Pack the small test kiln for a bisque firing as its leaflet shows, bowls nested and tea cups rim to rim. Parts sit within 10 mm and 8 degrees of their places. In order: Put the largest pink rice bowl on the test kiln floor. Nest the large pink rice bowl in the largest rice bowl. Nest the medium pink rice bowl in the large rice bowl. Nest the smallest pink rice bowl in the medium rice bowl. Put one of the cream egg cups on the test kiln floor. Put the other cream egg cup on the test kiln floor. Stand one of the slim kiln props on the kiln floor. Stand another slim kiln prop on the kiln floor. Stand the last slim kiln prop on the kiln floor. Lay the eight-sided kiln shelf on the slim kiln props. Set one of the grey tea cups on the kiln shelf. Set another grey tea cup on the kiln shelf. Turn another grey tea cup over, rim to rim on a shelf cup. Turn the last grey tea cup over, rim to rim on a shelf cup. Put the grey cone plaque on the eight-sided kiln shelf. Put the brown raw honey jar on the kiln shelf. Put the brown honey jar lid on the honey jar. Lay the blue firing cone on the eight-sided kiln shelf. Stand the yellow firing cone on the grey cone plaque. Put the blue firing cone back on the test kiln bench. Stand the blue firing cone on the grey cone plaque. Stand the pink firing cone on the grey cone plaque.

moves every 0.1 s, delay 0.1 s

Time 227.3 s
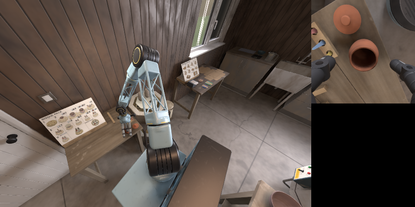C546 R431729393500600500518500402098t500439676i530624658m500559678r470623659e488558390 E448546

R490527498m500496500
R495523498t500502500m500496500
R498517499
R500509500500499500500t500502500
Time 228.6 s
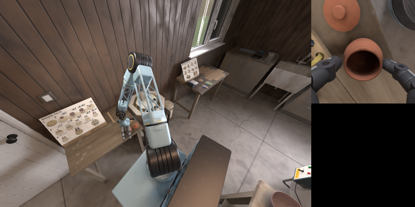C546 R428741392500600500519500402068t500451676i530622659m500542678r470622659e479568394 E448546

Rt500500499m500498500
Rt500502499i500499500m500491498r500499500
Rt500503499i500495504m500483497r500495504
Rt500506499i500492506m500485497r500492506
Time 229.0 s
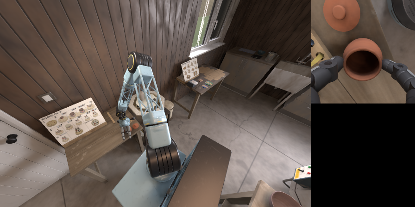C546 R428741392500600500519500402064t500454676i530620661m500541678r470620661e479568394 E448546

Rt500510499i500493505m500486498r500494505
Ri500495503r500496503
R500498500i500499501r500498501
R500492500
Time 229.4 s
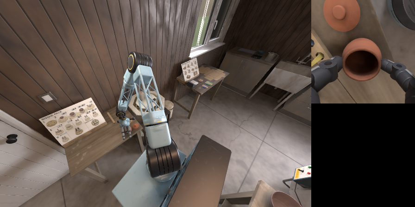C546 R428741392500600500519500402062t500454676i530607671m500539678r470611669e479568394 E448546

R501484502i500503498m500486497r500498501
R506474510r500495503
R512468520
R518468531i500501499r500495503
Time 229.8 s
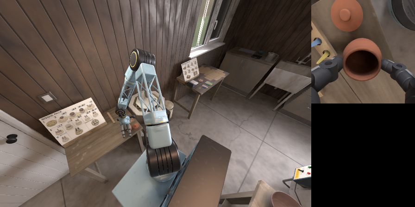C546 R430733395500600500519500402062t500454676i530607671m500540678r470606671e484564393 E448546

R522470538
R524475542r500497501
R525478543
R526480545r500497501
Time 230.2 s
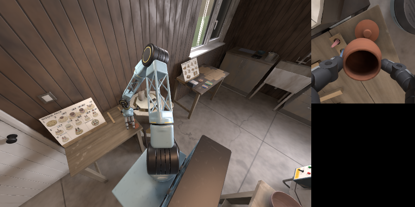C546 R438722410500600499519499402062t500454676i530603673m500540678r470602673e501559392 E448546

R526482545r500496502
R527484545m500485497r500495502
R526485545
R526485546r500496501
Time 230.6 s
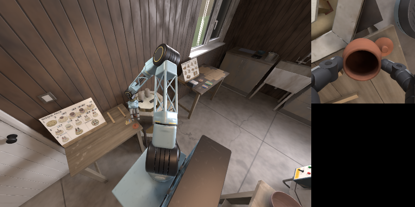C546 R449715429500600499519499402062t500454676i530603673m500540678r470597675e516559393 E448546

R526486546
R527488546
R527489546e521514505
R527492546e519516506
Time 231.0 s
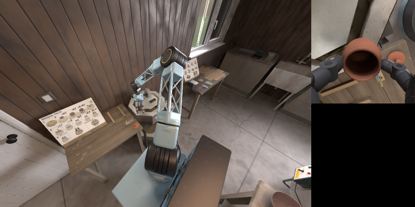C546 R460709447500600499519499402062t500454676i530603673m500540678r470594676e527563394 E448546

R527495546e516518507
R526502543501501499500e512521509
R522508538e508522510
R514514525e503520509
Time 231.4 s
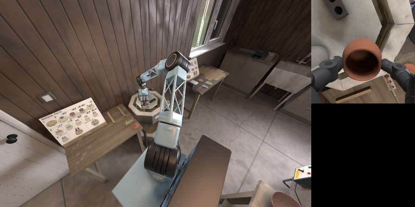C546 R470709466500600499518499402062t500454676i530603673m500540678r470594676e534571397 E448546

R507516513e500515507
R502510504e498507504
R500504500e498501501
Re499499500
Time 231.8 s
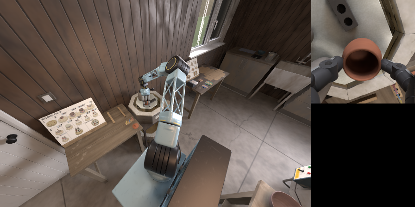C546 R473714471500600499518499402062t500454676i530603673m500540678r470594676e535578400 E448546

hold
hold
R500502500
R500504500
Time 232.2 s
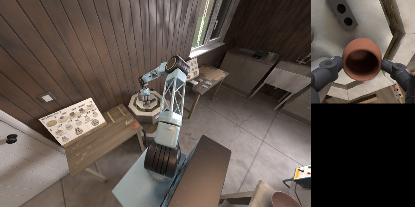C546 R473714471500600500518500402062t500454676i530603673m500540678r470594676e535578400 E448546

R500505499501500501500
R500505499
R501504499
R500504500
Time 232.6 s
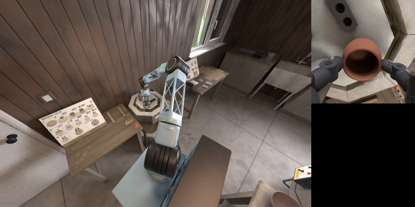C546 R473716471500600500518501402062t500454676i530603673m500540678r470594676e536579401 E448546

R500504501
R500504500
hold
hold
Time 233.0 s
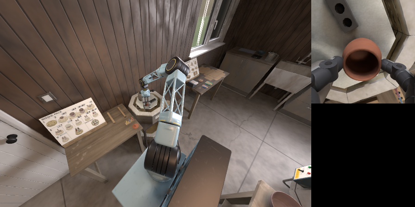C546 R474718471499600500518501402062t500454676i530603673m500540678r470594676e535580401 E448546

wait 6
Rt500505499i500503498m500491498
Rt500501500i500501500m500498500
Rt500499500m500501500
hold
Rt500499500m500501500
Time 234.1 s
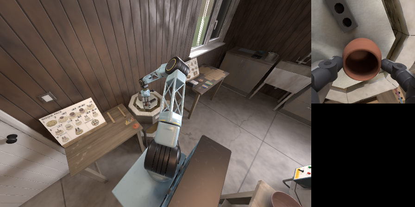C546 R474718471499600500518501402065t500453676i530603673m500541678r470594676e535580401 E448546

Rt500499500m500501500
Rt500496500i500501500m500505500r500504498
Rt500492500i500511493m500510500r500516492
Rt500490500i500515489m500510500r500520489
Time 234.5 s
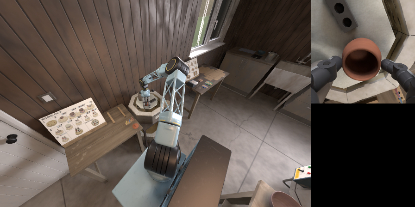C546 R474718471499600500518501402070t500451676i530605672m500543678r470596675e535580401 E448546

Rt500495500i500512491r500517490
Rt500499500i500508494m500503500r500516489
Rt500502500i500508493
R500496500r500508494
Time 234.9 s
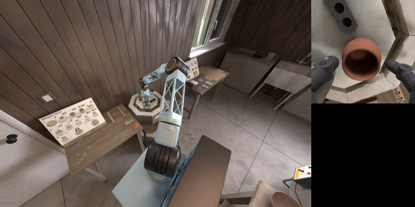C546 R474718471499600500518501402084t500444676i530619662m500551678r470619662e535580401 E448546

R500488500i500505496r500503497
R500480500
R500477500r500502498
R500480500r500504496
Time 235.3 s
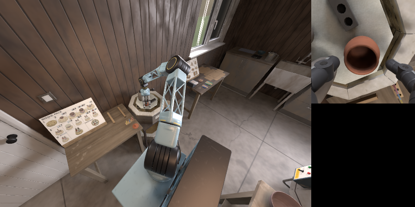C546 R473713471499600501518501402083t500446676i530625657m500552678r470621660e536577400 E448546

hold
hold
R500500500
hold
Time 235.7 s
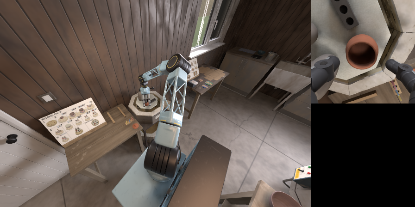C546 R473709471499600500518501402083t500446676i530625657m500552678r470622660e536574398 E448546

R499497497500499500500t500503500m500497500r500503497
R496491491500497500500t500506500m500494500
R492489482500493500500t500509500m500491500
R487496469500488500500t500511500m500489500
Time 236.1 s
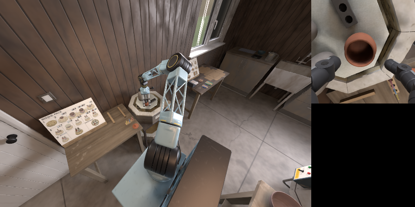C546 R473707469499600501521501402076t500449676i530625657m500548678r470621660e537573397 E448546

R483508459499485499500t500512500m500488500
R481516455499483499500t500512500m500488500
R480520455499483500500t500512500m500494500
R481522456500484500500t500506499i500499501m500492498r500503497
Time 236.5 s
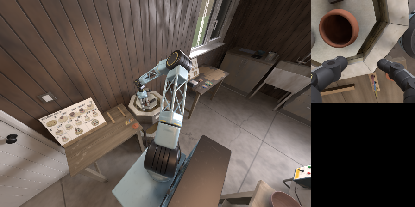C546 R466710453500600500542500409050t500461676i530625657m500535678r470621661e536568395 E448546

R482524456500484500500t500501500i500500499m500499500r500504496
R482525456500484500500t500502500m500497500
R482525457499484500500t500507498i500499501m500492498r500503497
R482525458499484500500t500501500i500501499m500500501r500505496
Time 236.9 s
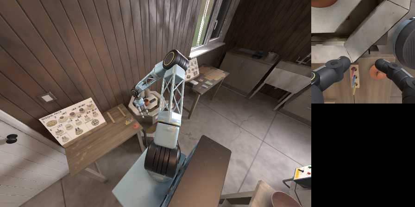C546 R458720435500600501561500421042t500466676i530624657m500531678r470620661e531568396 E448546

R482526458499484500500t500502500m500498500
R483526459500485500500t500499501m500503501
R484523463500487500500m500501500r500504496
R488518471500490500500e485509506
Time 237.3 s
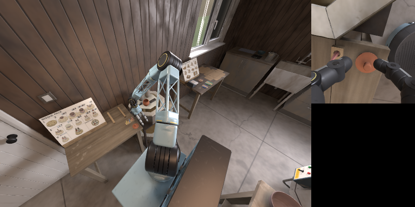C546 R451731418500600500577500436038t500468676i530624657m500529678r470623659e522571399 E448546

R492511481500493500500e492509505
R497505491r500504496e497504502
Re499502501
hold
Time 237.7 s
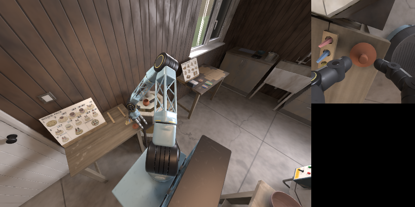C546 R449735411500600500582500443039t500468676i530624657m500530678r470622660e518573401 E448546

hold
R498508496
R495517492
R493525490
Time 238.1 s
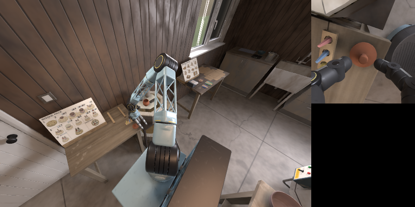C546 R448737410500600500582500443039t500468676i530624657m500530678r470622660e517574401 E448546

R494527492
R497524494
R499517497
R500508499
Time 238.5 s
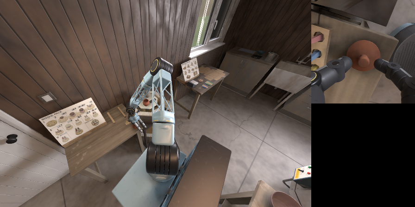C546 R446747407500600500582500443039t500468676i530624657m500530678r470622660e511581405 E448546

R500503500
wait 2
Rt500502500m500499500r500503497
Rt500506500m500495500
Rt500509500m500492500
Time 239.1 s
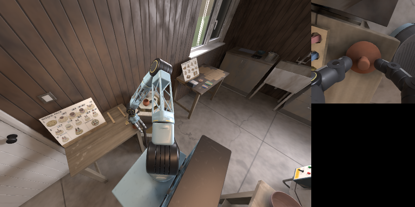C546 R446748407500600500582500443038t500469676i530624657m500529678r470622660e510583405 E448546

Rt500511500m500489500
Rt500511500m500489500
Rt500503499i500499501m500496499r500503497
Rt500505498i500496504m500492497r500499500
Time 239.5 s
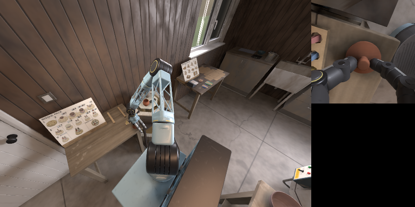C546 R446748407500600500582500443020t500478677i530624657m500521679r470621660e510583405 E448546

Rt500505497i500493506m500490495r500495504
Rt500508497i500492506m500489496r500493505
Ri500492506r500494504
R500498500i500492506r500496502
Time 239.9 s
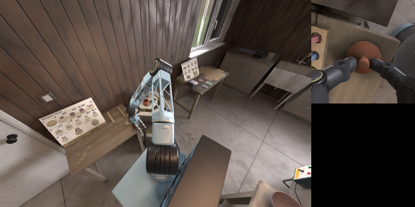C546 R446748407500600500582500443018t500478676i530617663m500520677r470611668e510583405 E448546

R500491500i500492505
R501482502i500492505r500502498
R504471508i500492505
R508463517i500492505
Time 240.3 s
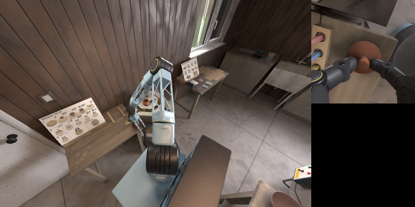C546 R446744408500600500582500443018t500478676i530608669m500520677r470603673e511580404 E448546

R511458527i500492504
R514459534i500491504
R515462538i500493504
R516464541
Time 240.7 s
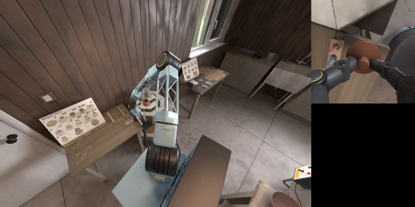C546 R451727419500600500582500443018t500478676i530598674m500520677r470602674e521570399 E448546

R517466542
R518468543e527499494
R518469543
R518470544
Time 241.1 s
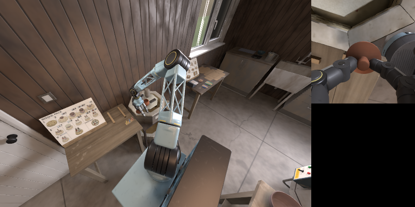C546 R458714437500600500582500443018t500478676i530595676m500520677r470602674e533568396 E448546

R518470545
R518472545
R518475543
R516479540
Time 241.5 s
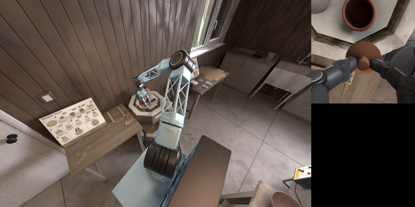C546 R465702455500600500582500443018t500478676i530595677m500520677r470602674e540568394 E448546

R512488531
R508497521
R504501510
hold
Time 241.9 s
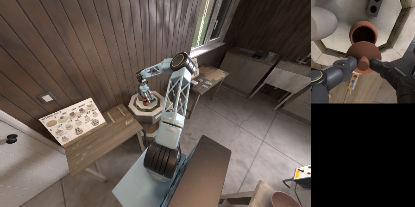C546 R470698466500600500582500443018t500478676i530595677m500520677r470602674e542572395 E448546

hold
hold
hold
hold
R506508507501500501500
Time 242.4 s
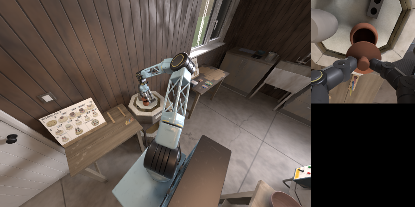C546 R470698467500600500582500443018t500478676i530595677m500520677r470602674e542572396 E448546

R511517514502500502500
R511526514502500503500
R506526510
R502522503
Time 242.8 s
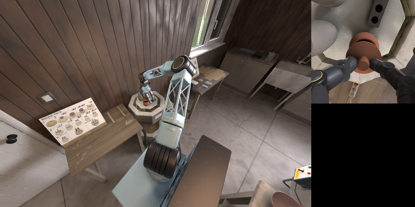C546 R473705471497600502582504443018t500478676i530595677m500520677r470602674e544577397 E448546

R500515501
hold
R500502499
hold
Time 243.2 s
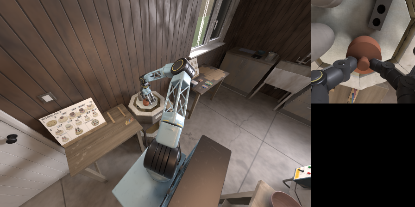C546 R473711472497600502582504443018t500478676i530595677m500520677r470602674e544581399 E448546

hold
Rt500506498m500493498r500505497
Rt500502499m500497499r500502499
Rt500499500m500501500r500501500
hold
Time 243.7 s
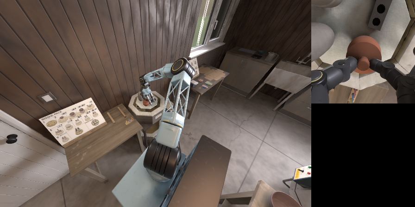C546 R474711472497600502582504443019t500478676i530595677m500520678r470603673e544581399 E448546

Rt500499500m500501500r500499501
R500500500t500499500r500498501
Rt500496500i500505497m500503500r500503498
Rt500493500i500513493m500507500r500509494
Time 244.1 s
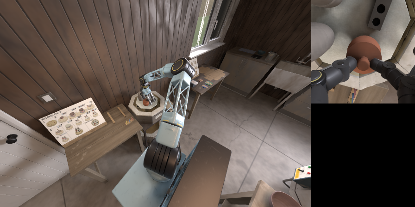C546 R474711472497600502582504443022t500476676i530595677m500522678r470602674e544581399 E448546

Ri500517491m500506500r500513492
Ri500516490r500518488
Ri500514490r500511492
Ri500511491
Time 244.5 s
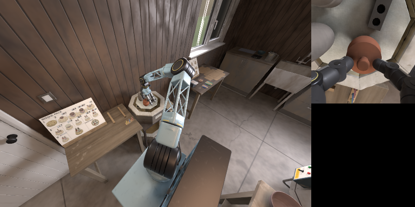C546 R474711472497600502582504443034t500470676i530612667m500528678r470611668e544581399 E448546

R500498500i500512490r500505496
R500491500
R500483500r500505496
R500478500r500505495
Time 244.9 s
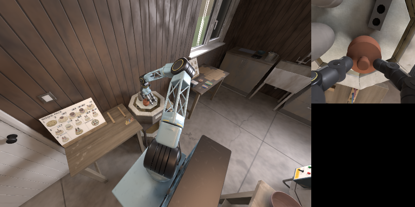C546 R474710472497600502582504443035t500470676i530622659m500528678r470618663e544580399 E448546

R500480499r500505495
R500487500
hold
hold
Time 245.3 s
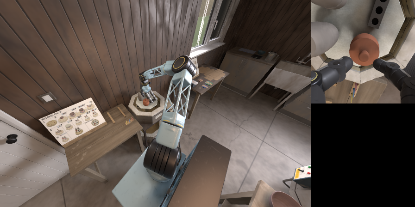C546 R474702472497600503582504443035t500470676i530623658m500528678r470620661e545576397 E448546

hold
hold
R493496492500498499500t500502500m500499500
R484494483501497499500t500505500m500496500
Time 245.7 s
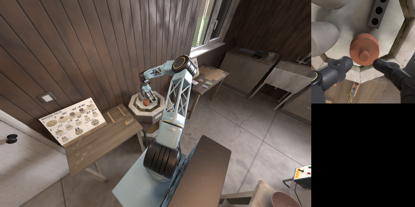C546 R474702472497600502582504443035t500470676i530623658m500528678r470620661e545576397 E448546

R473499472502496498500
R467508465503495497500t500505500m500496500
R462515461503494497500t500505500m500496500
R462518460502495498500m500496500
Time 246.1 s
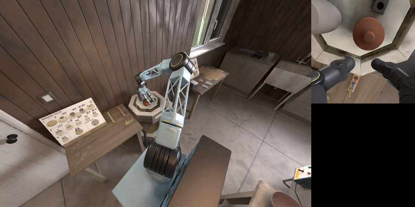C546 R464702462499600505585503448027t500474676i530623658m500524678r470620661e539571396 E448546

R463519460502495498500t500503499i500501499m500496499r500505496
R463521461502495498500t500509497i500498501m500487496r500502498
R463522462502495498500t500501500i500502498m500499500r500505496
R464524462502496498500t500504499i500501499m500495499r500503498e464503506
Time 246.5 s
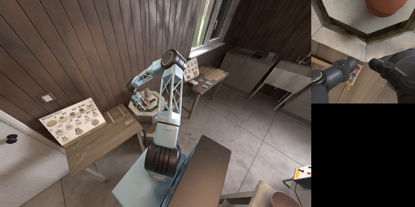C546 R449710446502600508589502454016t500479675i530622659m500518677r470621661e526568397 E448546

R466526463503495498500t500497501m500505502r500505496e462506506
R467529464503495498500i500505496
R470533467503495498500t500497501
R474536472503495498500m500502501
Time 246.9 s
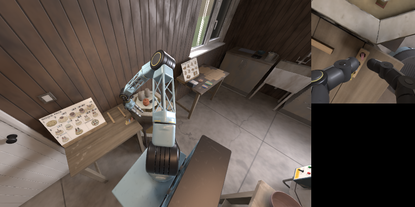C546 R435721431504599513592501461015t500480675i530621660m500518677r470624658e510570399 E448546

R483534481502496499500
R491526490501497499500
R497514497
hold
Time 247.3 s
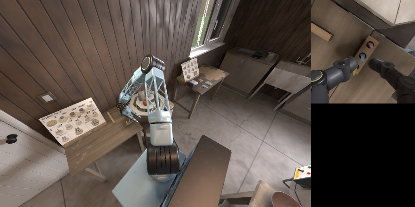C546 R428734423506599516594500466018t500478675i530625657m500520678r470624657e497577402 E448546

hold
hold
R500512498
R499524497500499500500
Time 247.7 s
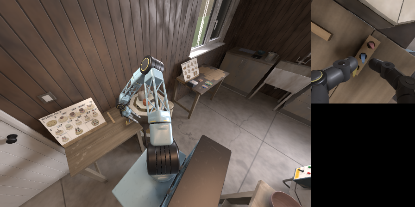C546 R428735423506599516594500466018t500478675i530625657m500520678r470624657e496578402 E448546

R499529498
R499522500e494517506
R501512500e498511504
Re500505502
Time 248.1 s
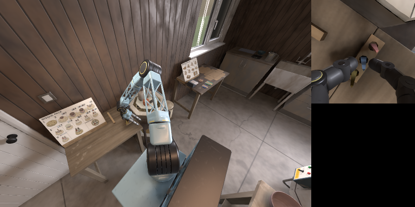C546 R427746422506599516594500467018t500478675i530625657m500520678r470624657e493585405 E448546

R500500500
hold
R500500500t500501500m500498500
Rt500504500m500495500
Rm500495500
Rt500504500m500495500
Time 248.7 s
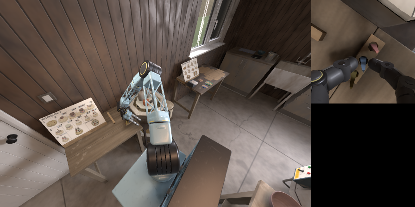C546 R427746422506599516594500467016t500479675i530625657m500518678r470624657e493586405 E448546

Rt500504500m500495500
Rt500504500m500495500
Rt500504501m500495500
Rt500501499i500498501m500496498r500499501
